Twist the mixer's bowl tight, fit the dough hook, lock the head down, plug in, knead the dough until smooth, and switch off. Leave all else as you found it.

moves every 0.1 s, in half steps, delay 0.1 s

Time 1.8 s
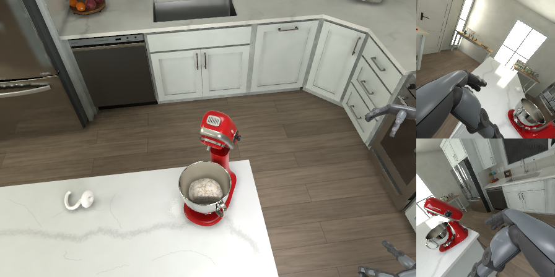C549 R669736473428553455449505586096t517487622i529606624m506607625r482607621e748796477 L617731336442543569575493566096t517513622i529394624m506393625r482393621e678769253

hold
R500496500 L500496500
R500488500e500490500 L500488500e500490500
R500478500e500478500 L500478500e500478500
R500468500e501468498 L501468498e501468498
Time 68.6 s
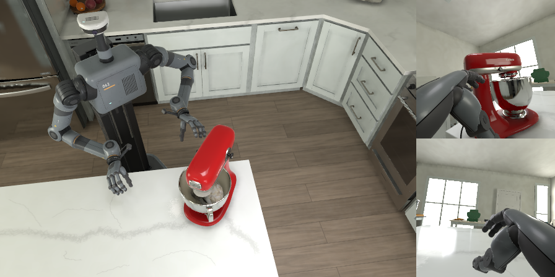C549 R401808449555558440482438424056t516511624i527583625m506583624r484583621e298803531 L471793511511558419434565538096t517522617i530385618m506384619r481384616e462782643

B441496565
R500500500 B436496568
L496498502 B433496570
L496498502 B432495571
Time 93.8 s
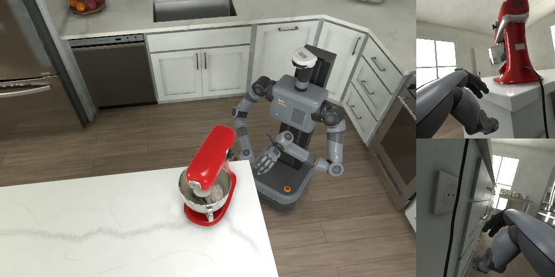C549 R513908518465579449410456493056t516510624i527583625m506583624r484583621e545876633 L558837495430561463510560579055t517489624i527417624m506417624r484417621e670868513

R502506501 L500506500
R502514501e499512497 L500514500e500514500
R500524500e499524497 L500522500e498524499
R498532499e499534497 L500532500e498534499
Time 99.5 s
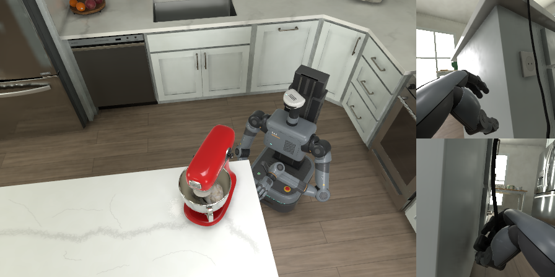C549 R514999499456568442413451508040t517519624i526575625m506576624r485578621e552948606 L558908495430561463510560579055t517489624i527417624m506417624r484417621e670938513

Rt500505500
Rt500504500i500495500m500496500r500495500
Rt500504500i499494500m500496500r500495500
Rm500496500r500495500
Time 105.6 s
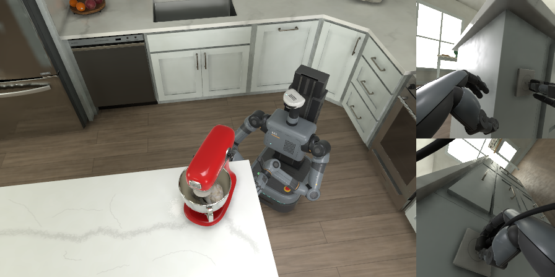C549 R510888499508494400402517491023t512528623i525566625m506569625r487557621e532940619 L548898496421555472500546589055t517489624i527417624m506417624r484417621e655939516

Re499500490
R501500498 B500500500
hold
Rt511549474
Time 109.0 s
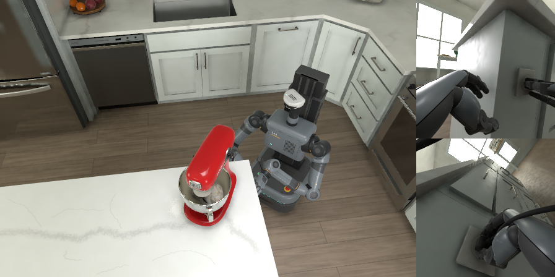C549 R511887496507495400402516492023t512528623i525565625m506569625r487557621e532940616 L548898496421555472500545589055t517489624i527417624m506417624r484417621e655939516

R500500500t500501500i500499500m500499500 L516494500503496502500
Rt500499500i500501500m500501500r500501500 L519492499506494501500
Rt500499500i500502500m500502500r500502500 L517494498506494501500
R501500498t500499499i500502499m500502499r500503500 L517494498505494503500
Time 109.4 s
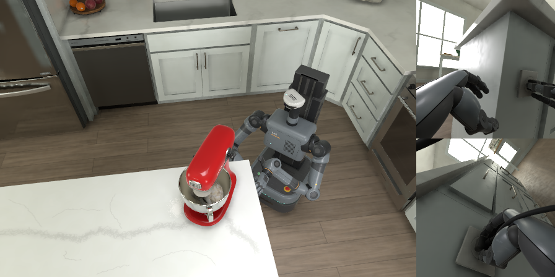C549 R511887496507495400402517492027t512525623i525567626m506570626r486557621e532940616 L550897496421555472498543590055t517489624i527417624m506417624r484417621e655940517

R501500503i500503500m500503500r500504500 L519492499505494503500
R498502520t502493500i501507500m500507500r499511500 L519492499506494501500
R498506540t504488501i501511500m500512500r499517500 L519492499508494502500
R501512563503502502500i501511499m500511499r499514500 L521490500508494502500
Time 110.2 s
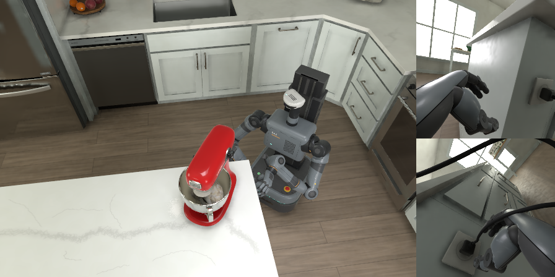C549 R511892511503501400401512497053t516512624i527581625m506583624r485579621e535941631 L558894496422554469487534593055t517489624i527417624m506417624r484417621e653942520

R531540527525518521500 L517492498506494501500
R531542527525518521500m500499500 L513492501503494502500
R529542526523518520500 L513494501503496502500
R530540524524518518500 L512496500503496502500e499498497
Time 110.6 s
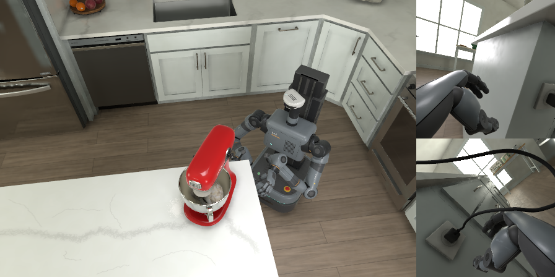C549 R517901518488518402401496512053t517512624i527581625m506582624r484581621e538942635 L562892496422554468483530594055t517489624i527417624m506417624r484417621e652943522

R526536522522516517500 L512496500504496500500
R522530517517514514500 L512494500504496500500
R515524513513510510500e502500501 L509494501503498502500
R508512507 L504498500502498501500
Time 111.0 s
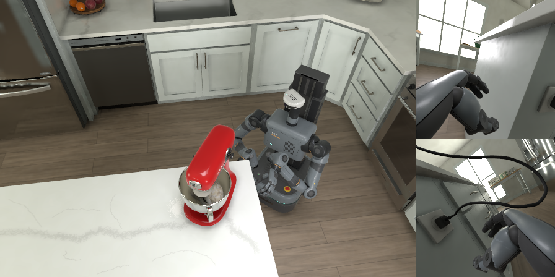C549 R522910523473530409404481522053t517512624i527581625m506581624r484581621e540943636 L565891496423555468480527594055t517489624i527417624m506417624r484417621e651942521

L503500499
R500500500500500500500
hold
hold
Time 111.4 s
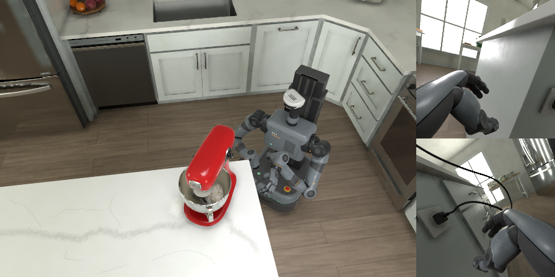C549 R523911524471532410405478523053t517512624i527581625m506581624r484581621e540943637 L566891496423554468479526594055t517489624i527417624m506417624r484417621e651942522

hold
hold
hold
hold
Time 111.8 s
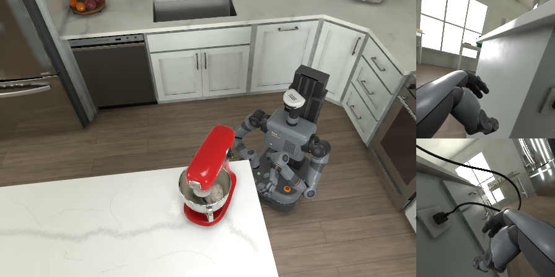C549 R523911524471532410405478523053t517512624i527581625m506581624r484581621e540943637 L566891496423555468479526594055t517489624i527417624m506417624r484417621e651942522

hold
hold
hold
hold
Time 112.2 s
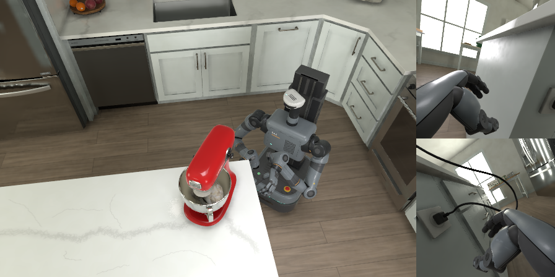C549 R523911524471532410405478523053t517512624i527581625m506581624r484581621e540943637 L566891496423555468479526594055t517489624i527417624m506417624r484417621e651942522

hold
hold
hold
R500496500 L500496500
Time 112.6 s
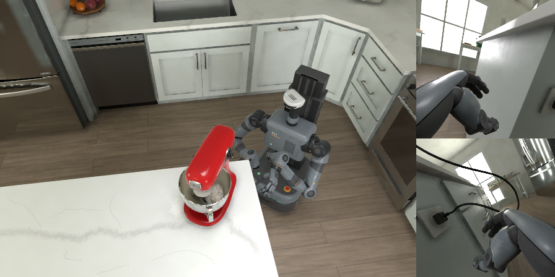C549 R523911524471532410405478523053t517512624i527581625m506581624r484581621e540943637 L566891496423555468479526594055t517489624i527417624m506417624r484417621e651942522

R500488500e498490499 L500490500e500490500
R500482500e500480500 L500482500e502482501
R500476500e499472502 L500476500e503474502
R500472500e500468500 L499472502e502470501
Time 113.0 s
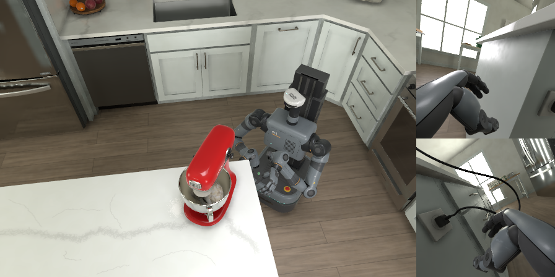C549 R523908524471532410405478523053t517512624i527581625m506581624r484581621e540941636 L566888496423554468479526594055t517489624i527417624m506417624r484417621e651940522

R500464500e500464500 L499464502e502464501
R502458501e500460500 L500458500e500458500
R500452500e499458497 L501452498e497456498
R500446500e500460493 L500446500e490454497
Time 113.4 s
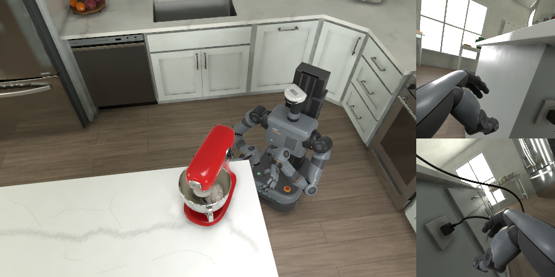C549 R523900524471532410405478523053t517512624i527581625m506581624r484581621e540933636 L565880496423555468479526594055t517489624i527417624m506417624r484417621e651933522

R500450500e500460496 L500450500e492456498
R500458500e500458500 L502456501e500458500
R500460500e500458500 L502458501e502458501
R500458500e500458500 L500458500e500458500
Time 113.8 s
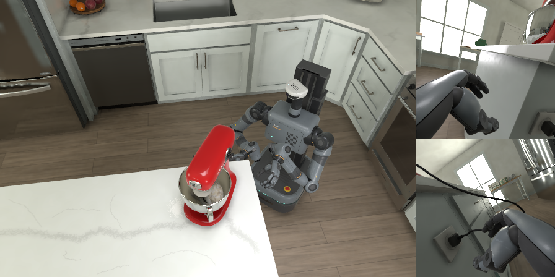C549 R523890524471532410405478523053t517512624i527581625m506581624r484581621e539924635 L566869496423555468479526594055t517489624i527417624m506417624r484417621e650923521

R500456500e500458500 L500458500e500458500
R500458500e500458500 L500458500e500458500
R500460500e499458502 L500460500e502460501
R500460500e500458500 L500458500e500458500
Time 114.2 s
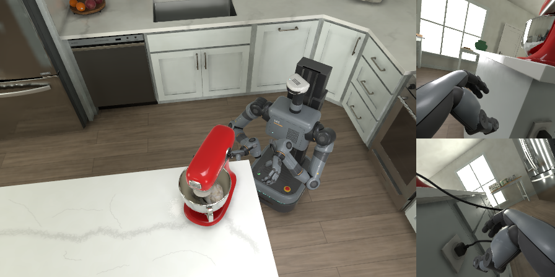C549 R523880524471532410405478523053t517512624i527581625m506581624r484581621e539915635 L566860496423555468479526594055t517489624i527417624m506417624r484417621e649914521

R500460500e502458501 L500458500e502458501
R502456501e500458500 L500456500e500458500
R502458501e500458500 L500458500e500458500
R500460500e499458502 L500460500e503458499
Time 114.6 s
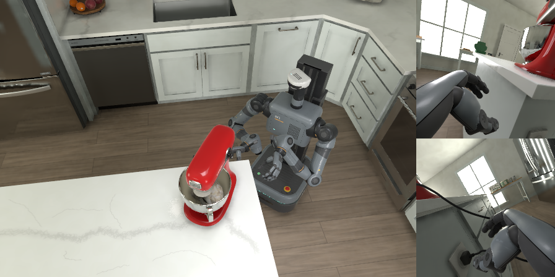C549 R524871524471532410405478523053t517512624i527581625m506581624r484581621e540906635 L566851496423554468479526594055t517489624i527417624m506417624r484417621e649905521

R498458499e500458500 L500458500e500458500
R500456500e500458500 L500458500e500458500
R500458500e500458500 L500460500e502458501
R500460500e501458503 L500460500e503460502
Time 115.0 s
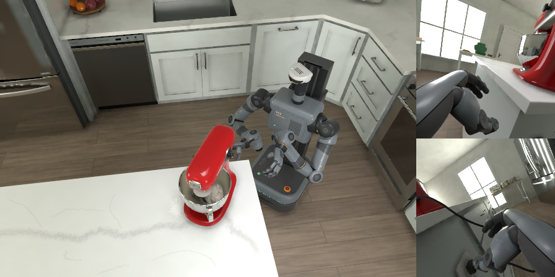C549 R523862524471532410405478523053t517512624i527581625m506581624r484581621e539897635 L565842496423555468479526594055t517489624i527417624m506417624r484417621e649896521

R500458500e500458500 L500456500e500458500
R500458500e500458500 L500458500e500458500
R500456500e500458500 L500456500e498458499
R500458500e500458500 L500458500e500458500
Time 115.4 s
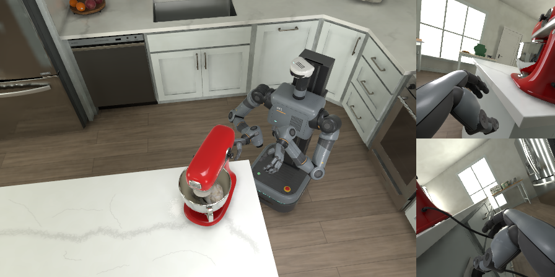C549 R523853524471532410405478523053t517512624i527581625m506581624r484581621e539888635 L565833496423555468479526594055t517489624i527417624m506417624r484417621e650887521

R502460501e499458502 L500460500e503458499
R502458501e500458500 L500460500e502460501
R500456500e500458500 L500456500e500458500
R500456500e500458500 L502456501e500456500
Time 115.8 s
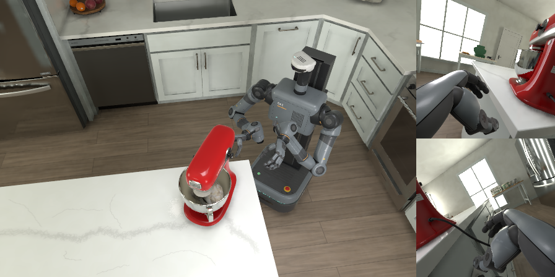C549 R524844524471532410405478523053t517512624i527581625m506581624r484581621e539879635 L565824496423555468479526594055t517489624i527417624m506417624r484417621e650878521

R500458500e500458500 L502456501e500458500
R500458500e500458500 L500458500e500458500
R500460500e499458502 L500460500e502458501
R500458500e500458500 L500460500e502458501
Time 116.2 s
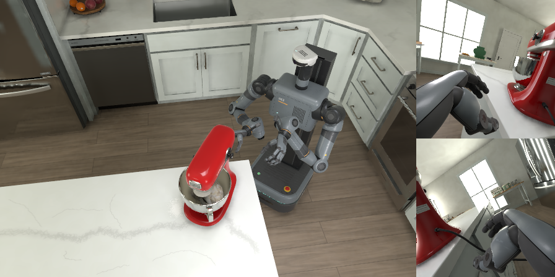C549 R523835524471532410405478523053t517512624i527581625m506581624r484581621e539870635 L566815496423555468479526594055t517489624i527417624m506417624r484417621e650869521

R500458500e500458500 L500458500e500458500
R500458500e500458500 L500458500e500458500
R500460500e499458502 L500458500e500458500
R500458500e500458500 L500458500e500458500
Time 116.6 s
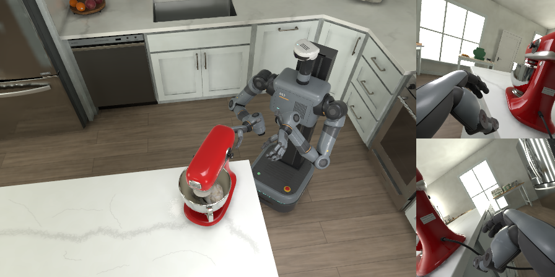C549 R523826524471532410405478523053t517512624i527581625m506581624r484581621e539861635 L566806496423555468479526594055t517489624i527417624m506417624r484417621e650860521

R500458500e500458500 L500458500e500458500
R500460500e501458503 L500460500e503460499
R500466500e501458505 L500466500e508462502
R500472500e500460507 L500474500e512466503
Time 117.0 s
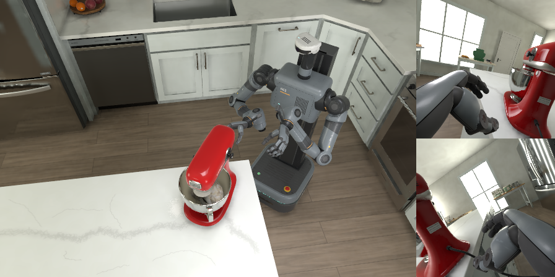C549 R523818524471532410405478523053t517512624i527581625m506581624r484581621e539852636 L565797496423555468479526594055t517489624i527417624m506417624r484417621e650851521

R502478501e500472504 L500480500e508476502
R500486500e500486500 L500486500e502486501
R500492500 L500492500e498494499
hold
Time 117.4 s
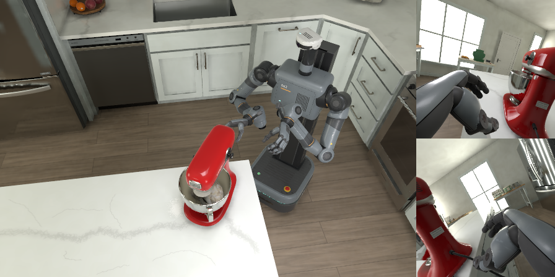C549 R523814524471532410405478523053t517512624i527581625m506581624r484581621e540845637 L566794496423555468479526594055t517489624i527417624m506417624r484417621e651845522

R500498500
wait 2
R475488490506496497500t500501500i500499500m500499500r500499500 L492484482510506503500t500499500i500501500m500501500r500501500
R448478482512490491500t500507500i499493500m500494500r501493500 L485470461519514504500t500495500i499505500m500505500r500505500e467486490
R430472473517488487500t500512500i499488500m500488500r501488500 L478460446525520505500e464470466
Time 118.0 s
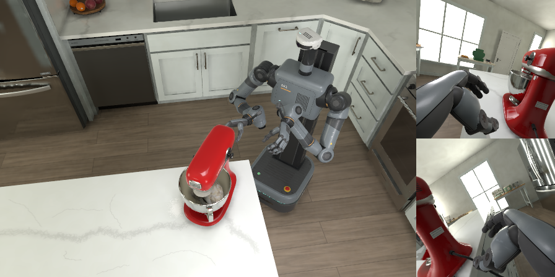C549 R522813523472534410405478522052t517512624i527581625m506581624r484581621e539845636 L565792494422555470480523595055t517489624i527417624m506417624r484417621e650844522

R420468470520486486500t500512500i499488500m500488500r501488500e450472467 L475456439529520505500t500495500i500505500m500505500r500505500e463460456
R414464469521484487500t500511500i499488500m500488500r501488500e445464464 L476452438529522505500t500496500i500502500m500501500r500504500e467450449
R414464469520484486500t500510500i499495500m500490500r500495500e445460459 L476450438529522505500t501483497i499509499m500504499e469448450
R415464467521484484500t500504500i499494500m500495500r500495500e445456455 L476450438531522506500t500499500i500501500m500501500r500501500e477444448
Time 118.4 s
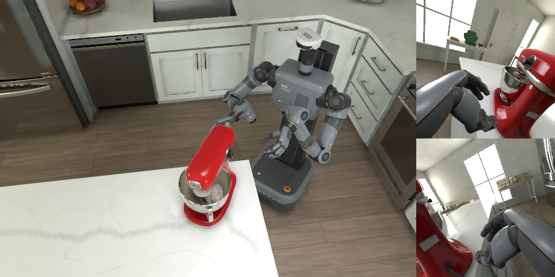C549 R506807517485548414401486509027t517525624i525568625m506568624r486568621e529839629 L559784483417555494495502600044t517483624i526423624m506422624r485423621e642837513

R415464463521484484500t500504500i500496500m500497500r500496500e446448450 L474450437531522506500t501488498i499508499m500505500e477442452
R418466455520482486500t500503499i500496499e448444447 L475452435529520505500t499508501i500497501m500500501
R423468446517480487500t501513496i499493498m500496499e452440443 L475452435529520505500
R432472438515478486500t500503499i500498500m500499500 L474452437531522506500
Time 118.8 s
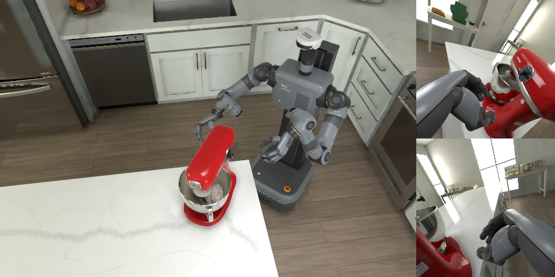C549 R488801509503561421400497495015t517531624i525562625m506562625r486562621e518829619 L554773470416550520511480597030t518474623i526429624m506426624r485424621e636824504

R439476430514476487500t501508498i500495499m500498499 L472454436530522508500
R448480422511474488500t500495502i500503501m500501501 L472456436530520508500
R456482419509474489500 L467458437529520505500
R463486421508474491500 L446476450521516503500
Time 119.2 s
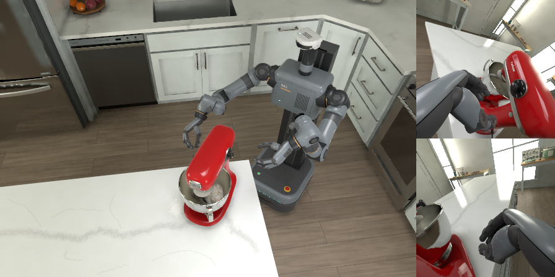C549 R476796494523567429403509477004t517538622i524557624m506560624r486561621e511816604 L548763458419539544528459587041t516482623i526425625m506424625r485424621e628809498

R467488425507478492500 L424498463512508503500
R473492438504482493500 L425512478506502501500
R479494456503486495500 L444514489
R491496476 L471510495
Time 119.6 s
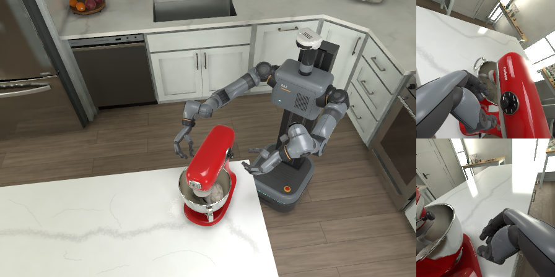C549 R470793478539568438409517461012t517533624i525561625m506561625r486561621e511802588 L535760449423531556537450578041t516482623i526425625m506424625r485424621e622795496

hold
R502500501
hold
hold
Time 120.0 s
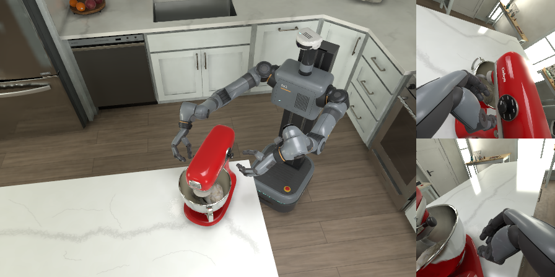C549 R469793476542568440411518458012t517533624i525561625m506561625r486561621e511799585 L531762449422531555536450579041t516482623i526425625m506424625r485424621e621794497

hold
L486500508
L471500514
L464500518
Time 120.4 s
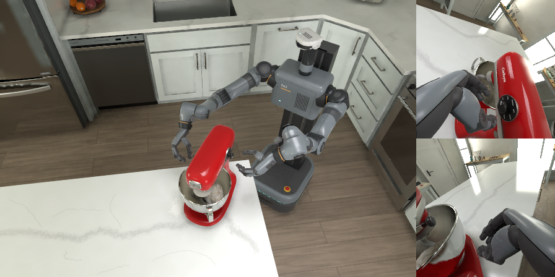C549 R469793475541568440411518459012t517533624i525561625m506561625r486561621e511799585 L530762449422531555536450579041t516482623i526425625m506424625r485424621e621794497

L464500518e494492503
L468500516e502492497
L472500512e500492500
L484500507
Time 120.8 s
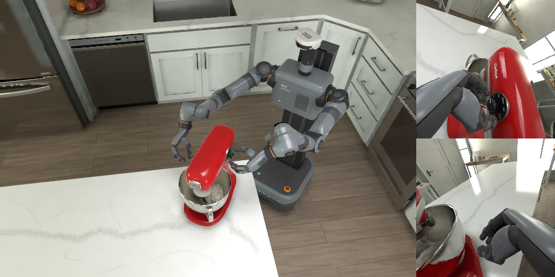C549 R469793476541568440411518459012t517533624i525561625m506561625r486561621e511799585 L522762453422531555536450579041t516482623i526425625m506424625r485424621e619792498

hold
hold
L499498502
Lt500496500m500503500r500503500
Lt500494500m500505500r500505500
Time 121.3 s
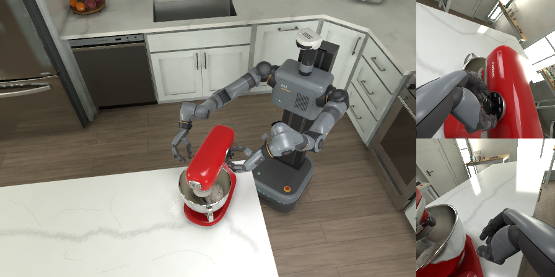C549 R469793476541568440411518459012t517533624i525561625m506561625r486561621e511799585 L520762453422531555536450579042t516482623i526424625m506424625r485424621e618791498

Lm500505500
Lt500496500m500505500r500505500
Lt500496500m500505500r500505500
Lm500505500r500505500
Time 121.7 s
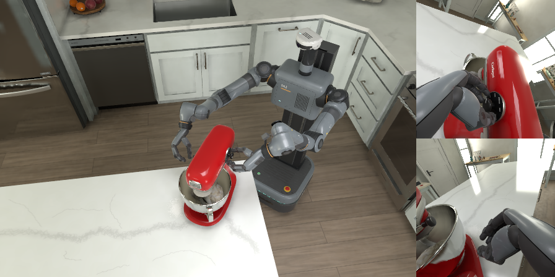C549 R469793476541568440411518459012t517533624i525561625m506561625r486561621e511799585 L520762453422531555536450579033t517476623i526424625m506431625r485430621e618791498

Lt500496500m500505500r500505500
Lt500496500m500505500r500505500
Lt500501500m500505500r500505500
Lm500505500r500505500
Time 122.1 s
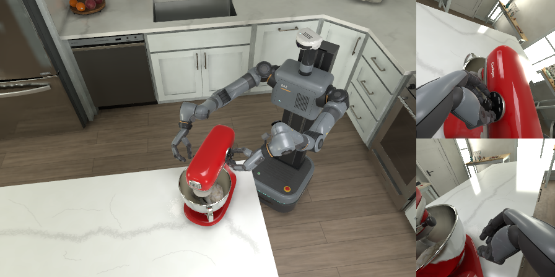C549 R469793476541568440411518459012t517533624i525561625m506561625r486561621e511799585 L520762454422531555536450579027t516474624i526423625m506437625r486436621e618791498

Lm500506500r500505500
Lt501494499i500504499m500501499r500499500
Lt502484496i499509498m500503497
Lt502477493i499513497m500505496
Lt502481495i499512498m500505498
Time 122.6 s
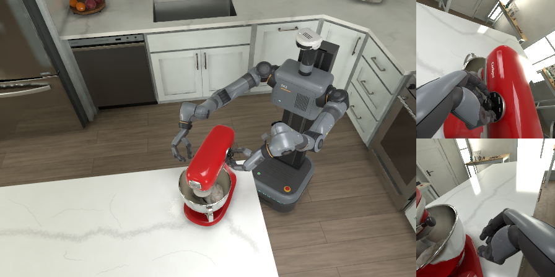C549 R469793476541568440411518459012t517533624i525561625m506561625r486561621e511799585 L520762454422531555536450579025t517473623i526423625m506440624r486438621e618791498

Lt502480494i499515497
Lt502478493i499517497m500506498
Lt503477492
L502500501499502502500
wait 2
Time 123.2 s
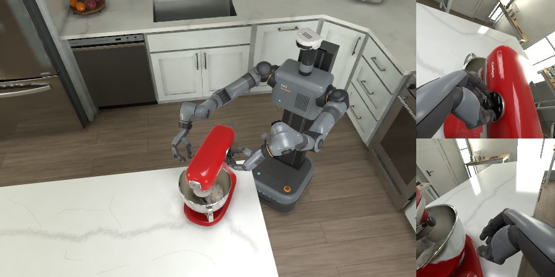C549 R469793476541568440411518459012t517533624i525561625m506561625r486561621e511799585 L520762454422531554535450579023t517471623i526423625m506440624r486437621e618792498

L500500500491502504500
L500498500482502508500
L502498501474502513500
L502496501468502516500
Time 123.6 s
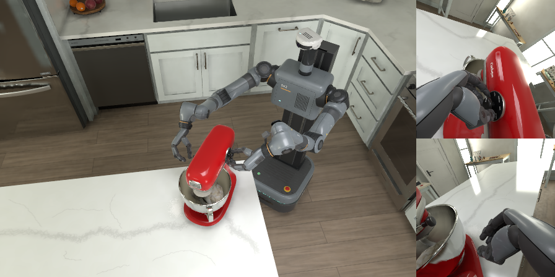C549 R469793476541568440411518459012t517533624i525561625m506561625r486561621e511799585 L520762454421533552536457583023t518471623i526423625m506441624r486437621e619794498

L500496500464502518500
L502496501464502518500
L502496501464502518500
L502492501463502520500t501478493i499518496m500503499
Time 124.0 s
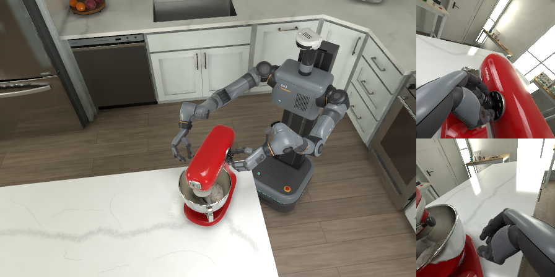C549 R469793476541568440411518459012t517533624i525561625m506561625r486561621e511799585 L520763454418536543539482590022t517471623i526423625m506442624r486437621e622803499

L503490502463504520500
L505488503463504520500i499516496m500501499
L504488505463502520500
L506488506463502520500t506479493i499517496
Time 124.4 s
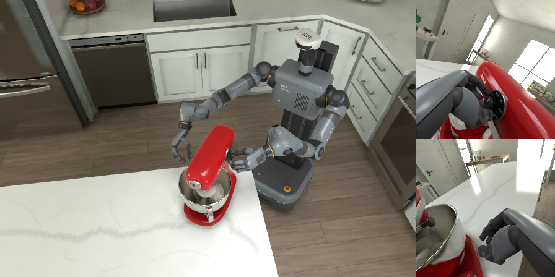C549 R469793475541568440411518459012t517533624i525561625m506561625r486561621e511799585 L520763453413536534540511591019t514470623i526424625m506445622r486437621e625811501

L508486507462504517500
R504494505500500500500 L508484509462504517500t508478493i498519496m500503500r500502500
L508486509463502520500
L507484511463502520500
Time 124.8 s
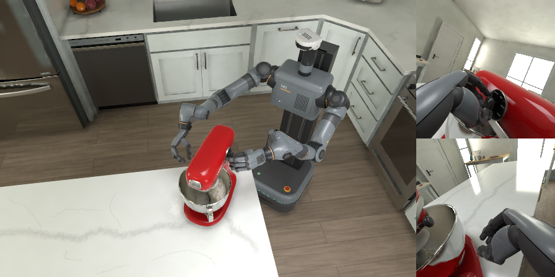C549 R468793475542568440411518459012t517533624i525561625m506561625r486561621e511799585 L520764453409534525538539584016t514468622i526424625m506446621r486437621e628816502

L510482515461504519500i498521495m500502500r500503500
L511478520461504519500t505482493i499518496m500502500
L514480524461504519500
L514482524461504519500
